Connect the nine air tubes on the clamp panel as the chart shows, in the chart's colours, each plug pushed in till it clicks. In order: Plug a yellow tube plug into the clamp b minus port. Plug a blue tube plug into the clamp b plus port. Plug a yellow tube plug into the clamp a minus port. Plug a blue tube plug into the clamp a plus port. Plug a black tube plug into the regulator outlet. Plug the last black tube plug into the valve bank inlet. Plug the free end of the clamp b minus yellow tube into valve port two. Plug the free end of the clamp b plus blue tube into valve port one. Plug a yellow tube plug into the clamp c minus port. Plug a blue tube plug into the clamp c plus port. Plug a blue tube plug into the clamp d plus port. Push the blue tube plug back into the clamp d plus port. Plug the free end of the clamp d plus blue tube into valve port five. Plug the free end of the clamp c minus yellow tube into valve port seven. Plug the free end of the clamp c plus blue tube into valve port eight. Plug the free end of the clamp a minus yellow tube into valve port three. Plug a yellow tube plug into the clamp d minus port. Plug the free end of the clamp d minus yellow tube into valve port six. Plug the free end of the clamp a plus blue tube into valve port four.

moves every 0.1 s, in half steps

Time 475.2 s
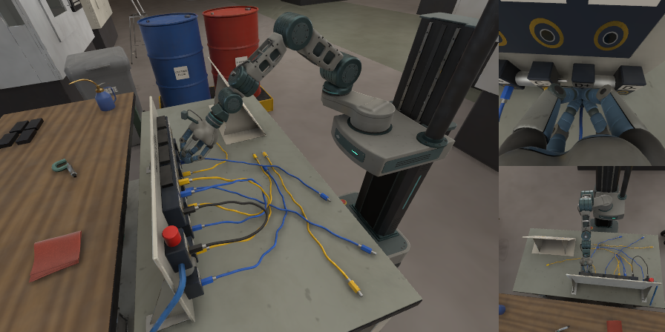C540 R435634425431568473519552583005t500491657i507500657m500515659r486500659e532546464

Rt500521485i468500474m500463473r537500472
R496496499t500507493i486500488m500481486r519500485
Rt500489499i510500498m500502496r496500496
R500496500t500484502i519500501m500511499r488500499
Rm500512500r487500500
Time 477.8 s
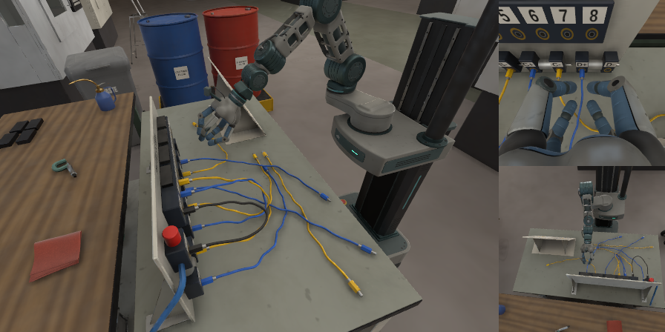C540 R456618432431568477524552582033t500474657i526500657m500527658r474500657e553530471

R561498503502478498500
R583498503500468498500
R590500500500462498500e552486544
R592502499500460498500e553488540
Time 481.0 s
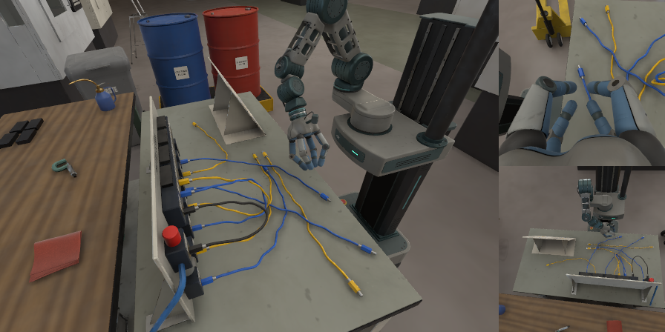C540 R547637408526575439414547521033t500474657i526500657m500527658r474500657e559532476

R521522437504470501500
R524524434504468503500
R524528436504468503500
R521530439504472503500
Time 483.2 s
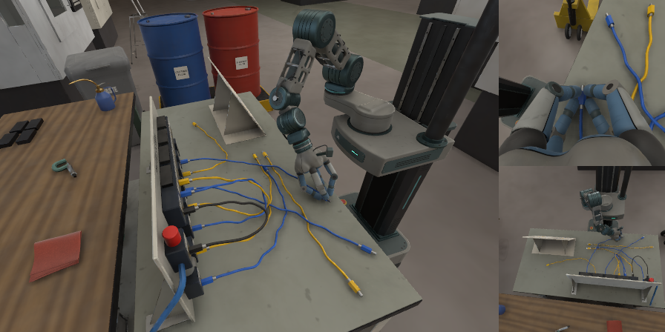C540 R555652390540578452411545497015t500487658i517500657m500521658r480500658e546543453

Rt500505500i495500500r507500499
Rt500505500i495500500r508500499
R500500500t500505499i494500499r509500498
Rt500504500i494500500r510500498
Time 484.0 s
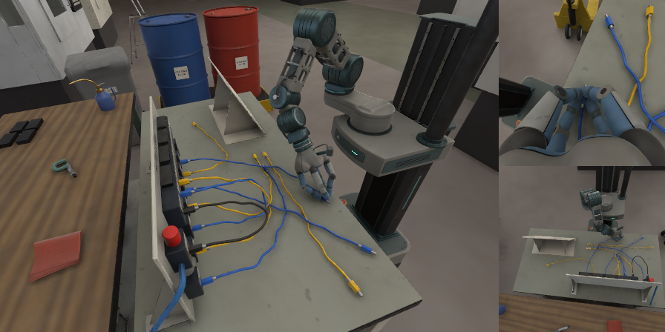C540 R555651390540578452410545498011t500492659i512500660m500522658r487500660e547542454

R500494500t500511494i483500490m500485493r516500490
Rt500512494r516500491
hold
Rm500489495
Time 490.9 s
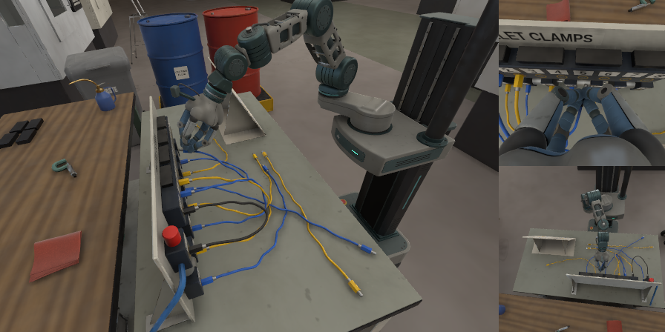C540 R450603399444580478527542587004t500495657i510500658m500517656r488500659e543535453

R494500499497488504500
R494500499497488505500
R496500499497488505500
R496498499497488504500
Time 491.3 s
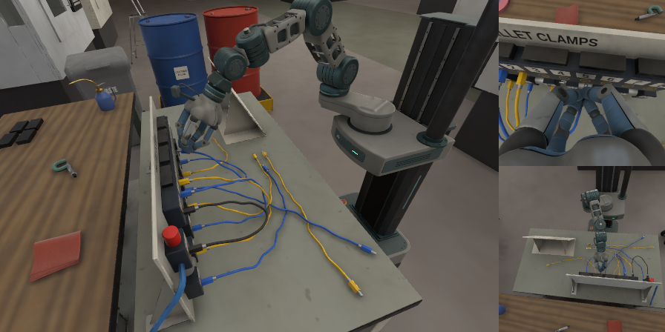C540 R448603398443577472518545588004t500495657i510500658m500517656r488500659e543535456

R492498498500490502500
R486500497500492502500
R483500494
R483498494
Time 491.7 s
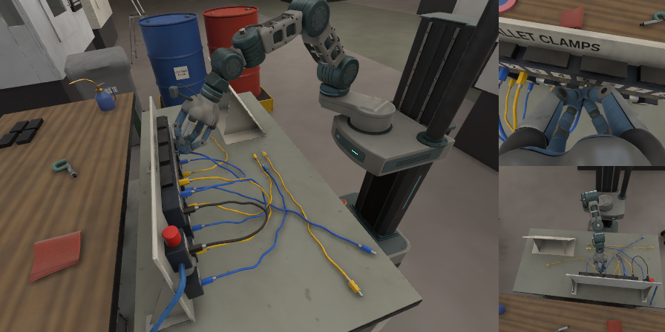C540 R447603397444577469512545588003t500495657i510500658m500517656r488500659e541536456

R483496494
R486498497r541500467
hold
hold
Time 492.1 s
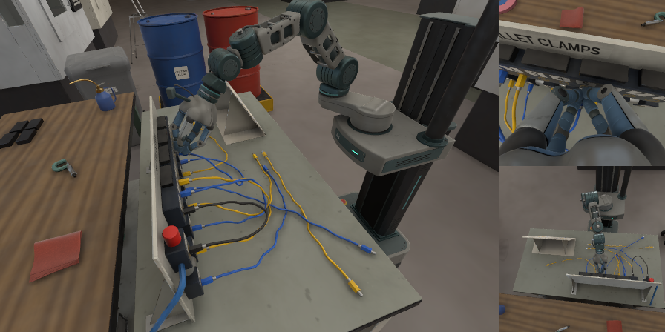C540 R445603397444577469513545588002t500495657i510500658m500516656r487500659e540536456

Rt500526481
hold
hold
R490496498
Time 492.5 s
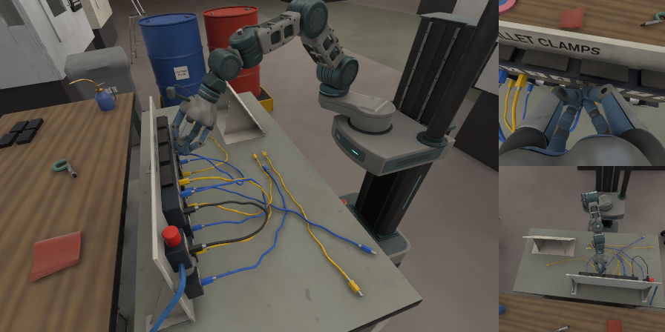C540 R445603397444577469512545588002t500495657i510500658m500516656r487500660e540536456

R483496494
R477494493500500502500
R477494493500500500500
R479496494500500502500t500526481m500476482r539500468
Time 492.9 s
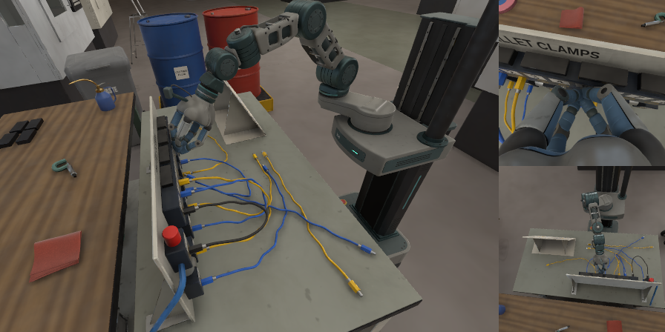C540 R444603397445578469513544589000t500494657i510500658m500507651r489500659e538537455

R481496494496500507500
R483498494493500513500
R483498494490500516500
R484498497488500518500
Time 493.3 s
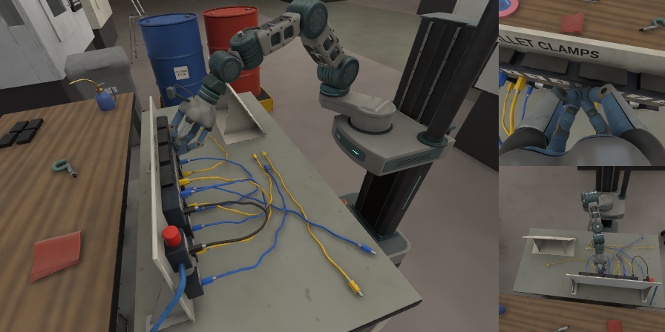C540 R444603397441573466510548587000t500494657i510500658m500507651r489500659e540537456

R488498498488500520500
R492496498490500516500
R496494499
R498494500
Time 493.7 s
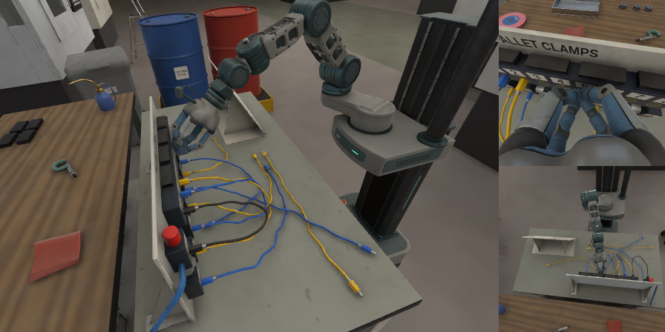C540 R444603397435565462505554584000t500494657i510500658m500507651r489500659e543536458

hold
hold
hold
hold
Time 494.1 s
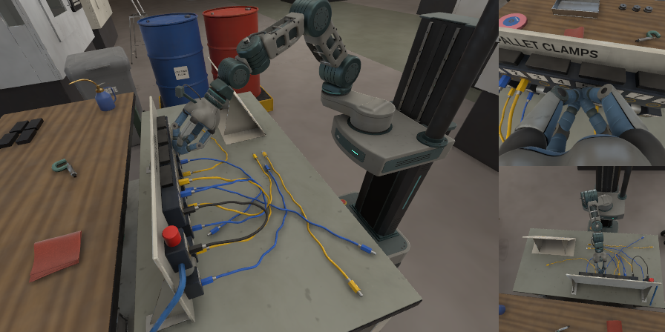C540 R444603397434565462505554584000t500494657i510500658m500507651r489500659e543536459

hold
R519490508t500525482i462500469m500477483r538500469
R544482515t500514489i473500480m500486491r527500480
R561482523t500495498i496500494m500503501r504500493
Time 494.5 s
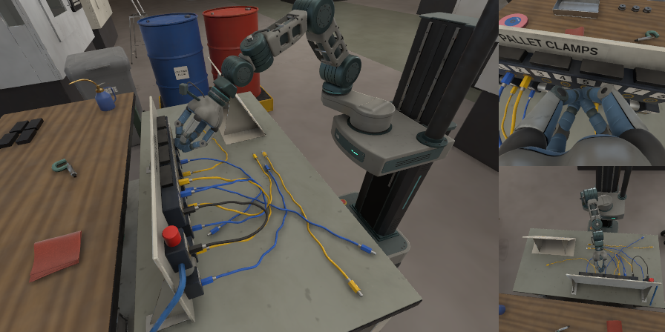C540 R448601398434565462504554584000t500494657i511500658m500507652r489500658e547534461

R566486524502498498500t500486501i511500499m500515506r489500499
R578498529503492496500t500485502i512500500m500516506r489500500e558478537
R591506533503486495500t500488502i509500501e566478547
R598510539504484493500m500505502
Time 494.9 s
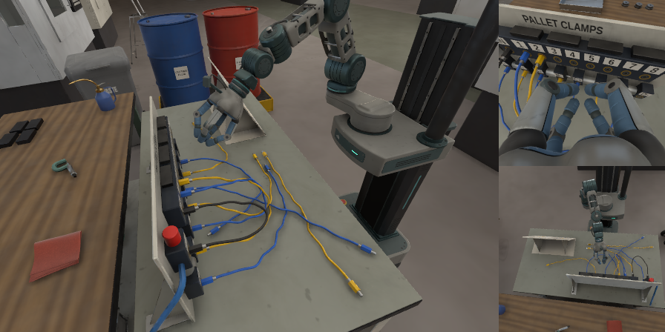C540 R464600404437566460501553585024t500479658i521500657m500521657r479500657e560529468

R598516537504484493500
R597528535506482493500
R591536533506478493500
R578548529506476493500
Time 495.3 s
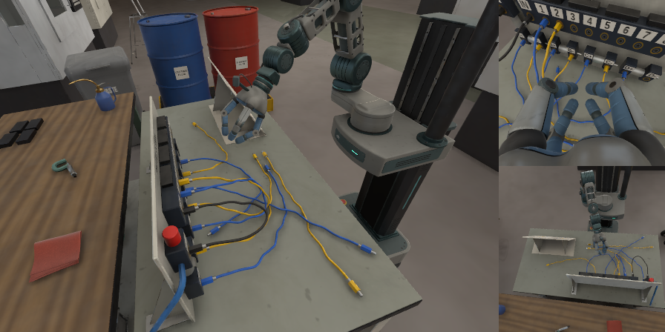C540 R484605412445570454492550586027t500477658i523500658m500523658r477500658e572524477

R563560521504476493500
R552570515504476493500
R545576511506474493500
R543578511505474495500
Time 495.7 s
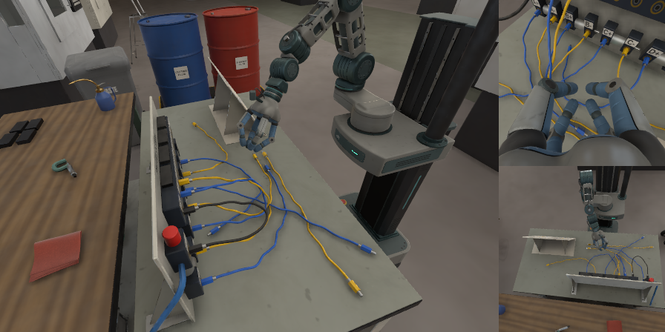C540 R496619415456573448479548585027t500477658i523500658m500523658r477500658e571525479

R541576511505476495500e470526496
R533562509503480496500
R525546507502484498500
R513530505502490498500
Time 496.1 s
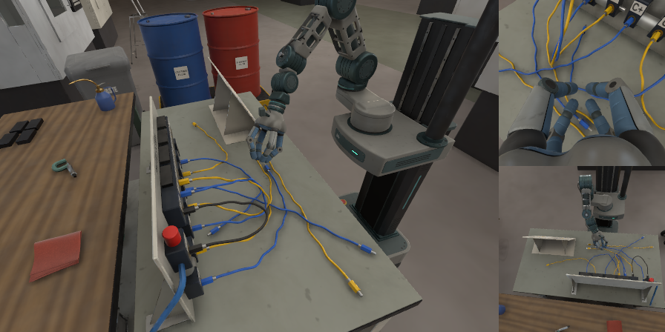C540 R504633417466576444467546582027t500477658i523500658m500523658r477500658e566530478

R508516502
R504506501500498498500
hold
hold
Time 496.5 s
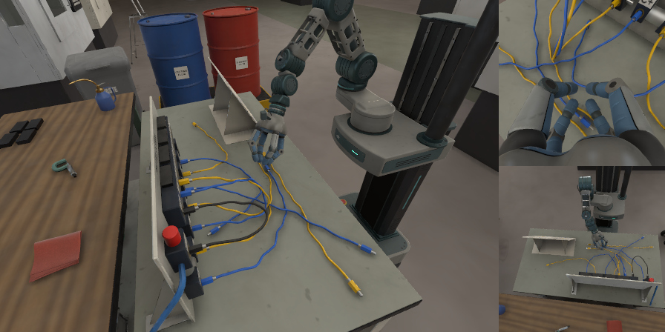C540 R505635417468576444466546582027t500477658i523500658m500523658r477500658e564530478

hold
hold
R499512475500502500500t500501500m500499500r501500500
R496526452502504500500
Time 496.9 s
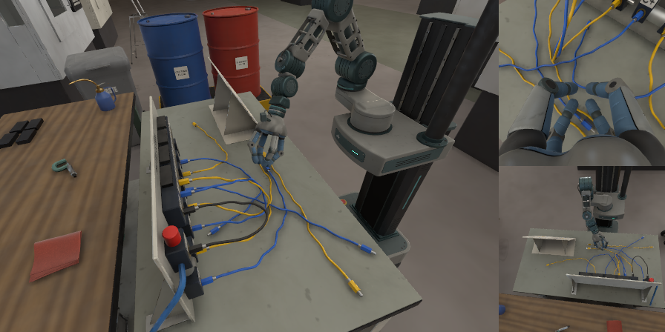C540 R505636414468576444466546582026t500477658i523500658m500522658r478500658e563531477

R493536435502504498500i499500500
R493536435502506498500
R493536443
R495536454502504500500
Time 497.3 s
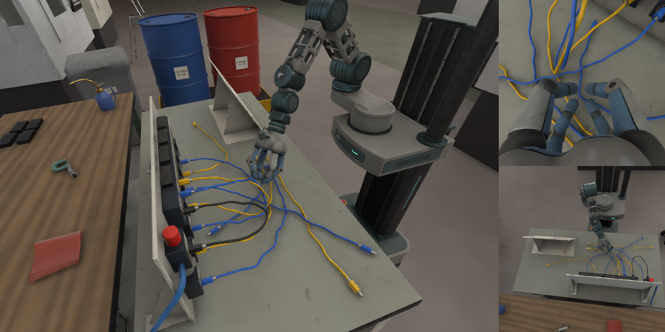C540 R503644401467577446469545584025t500478658i522500658m500522658r478500658e557535466

R492536468
R492534480
R492528488e489522485
R495522493
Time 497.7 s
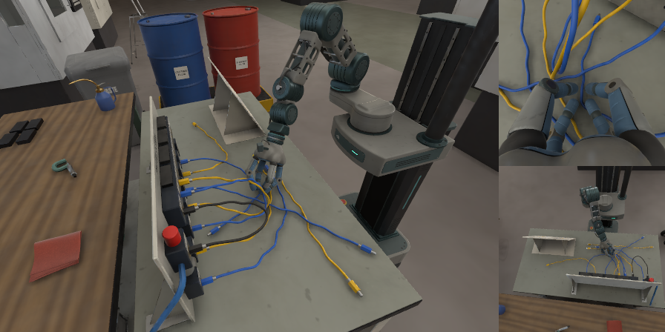C540 R501651397466578447470544584025t500478658i522500658m500522658r478500658e553540460

hold
R498504498
hold
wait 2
R500502500t500506500i494500500m500494500r506500500
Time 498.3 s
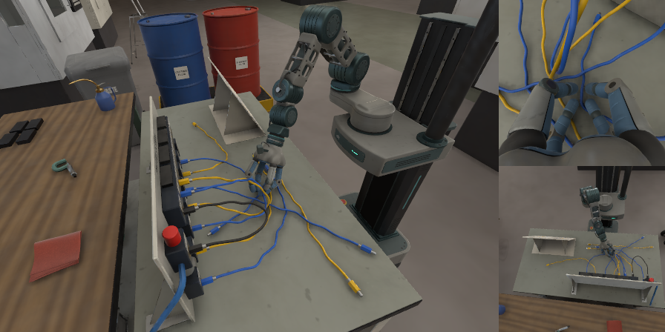C540 R501652397466578447470544584025t500478658i522500658m500522658r478500658e552541459

R500504500
R500504500t500506500i494500500m500494500r506500500
R500504500t500506500i494500500m500494500r506500500
R500504500t500506500i494500500m500494500r506500500
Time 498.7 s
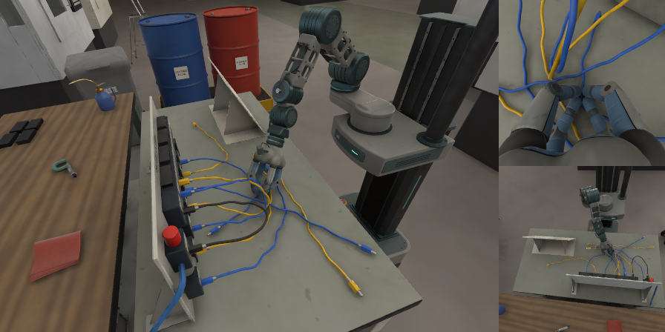C540 R501653397466578447470544584008t500487658i514500658m500514658r486500658e552542459

Rt500506500i494500500m500494500r506500500
R500502500t500506500i494500500m500494500r506500500
Rt500507499i493500499m500493499r507500499
R500504500t500508498i492500498m500492498r508500498
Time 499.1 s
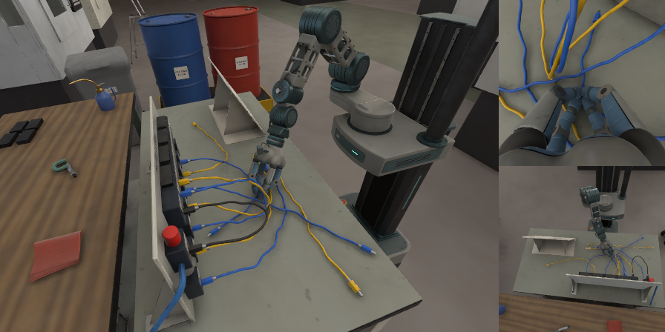C540 R501653397466578447470545584003t500490660i511500660m500512660r488500660e552542459

Rt500509498i490500498m500490498r510500498
Rt500506497i493500497m500493497r507500497
Rt500511494i486500493m500486493r514500493
R500504500t500517491i478500488m500478488r522500488
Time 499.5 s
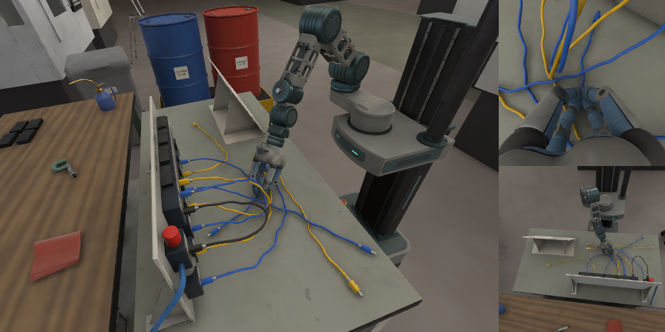C540 R501653397466578447470545584002t500491660i510500660m500511660r489500660e552542459

R500502500t500521488i471500482m500471482r529500482
R500496500t500521488m500471482r529500482
R500490500
R500484500
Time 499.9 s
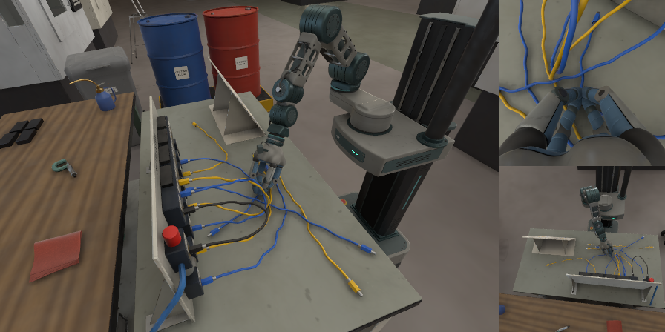C540 R501651397466578447470544584000t500492660i510500660m500511660r489500660e552541459

R500482500
hold
hold
hold
hold
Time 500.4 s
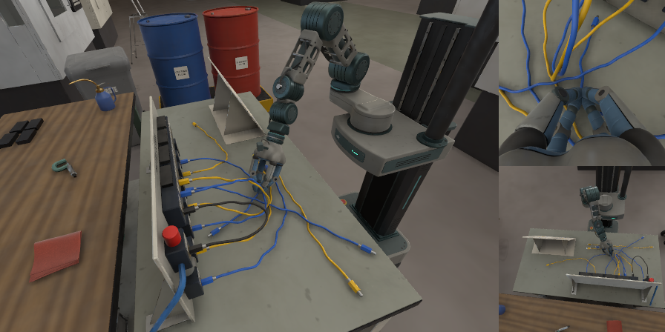C540 R501650397466578447470544584000t500492660i510500660m500511660r489500660e553540460

R500498500
hold
hold
hold
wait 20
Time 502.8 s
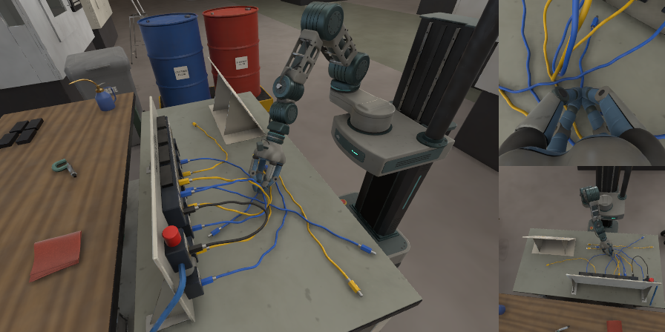C540 R501649397466578447470544584000t500492660i510500660m500511660r489500660e553540460

R504498511
R506494522
R509492526
R509494526
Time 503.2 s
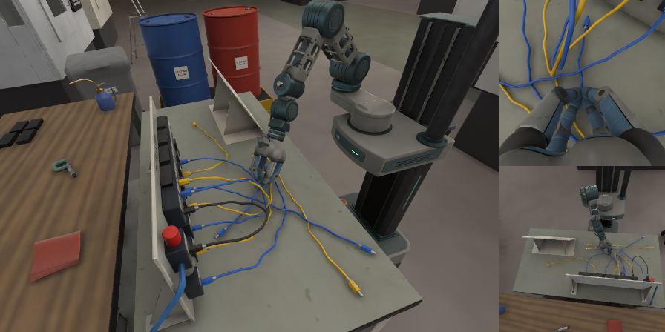C540 R502648401466578447470544584000t500492660i510500660m500511660r489500660e555538463

R507494526
R505494524
R505498515
hold
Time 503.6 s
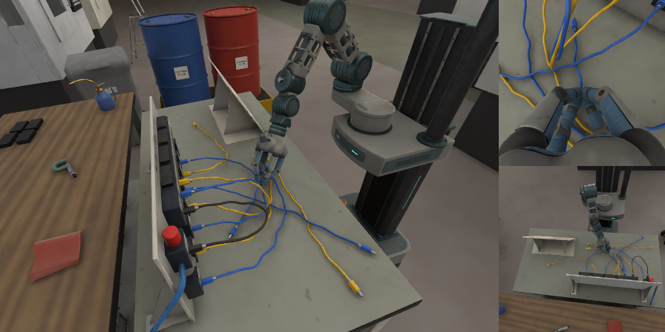C540 R504647405466578447470545584000t500492660i510500660m500511660r489500660e556537466

hold
hold
hold
hold
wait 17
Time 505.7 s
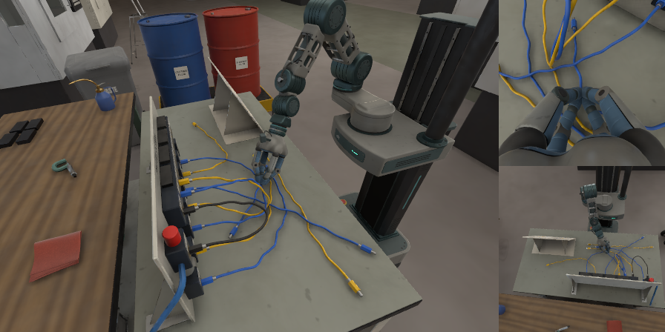C540 R504647405466578447470544584000t500492660i510500660m500511660r489500660e556537466

hold
hold
hold
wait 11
R500498520
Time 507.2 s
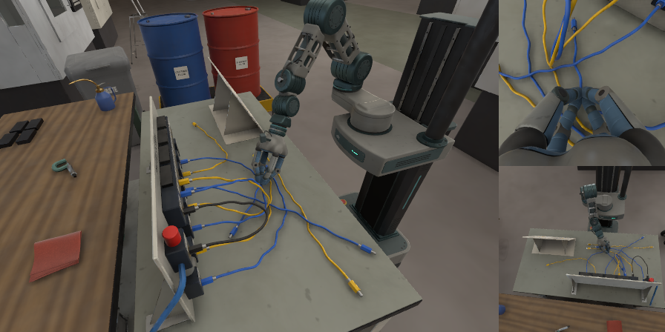C540 R504647405466578447470544584000t500492660i510500660m500511660r489500660e556537466

R500498541
R499498553
R499498553500498500500
R500498551
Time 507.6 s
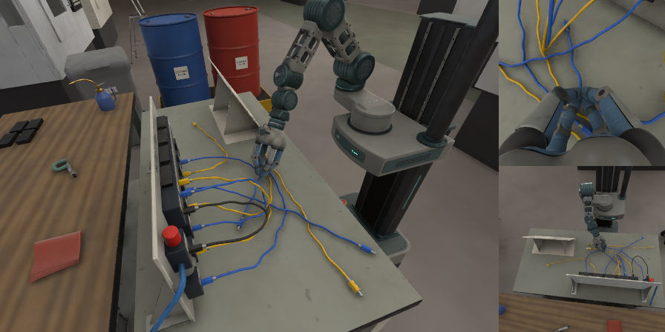C540 R504647416466578447469544584000t500492660i510500660m500511660r489500660e557536472

R500498551500498498500
R500498551
R498498551e507504534
R498498551500498500500e507504534
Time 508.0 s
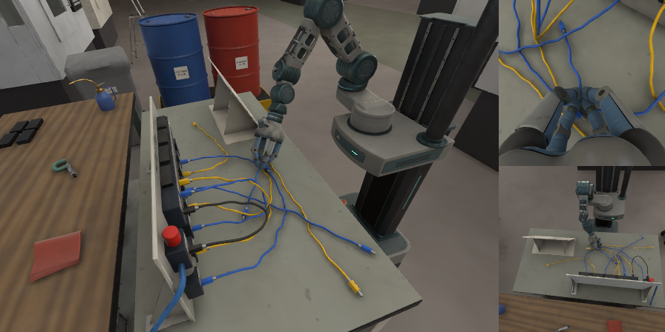C540 R503647427467578447469544584000t500492660i510500660m500511660r489500660e558536479

R495498552e507504534
R493498552500498500500
R493498552
R493498552500498500500
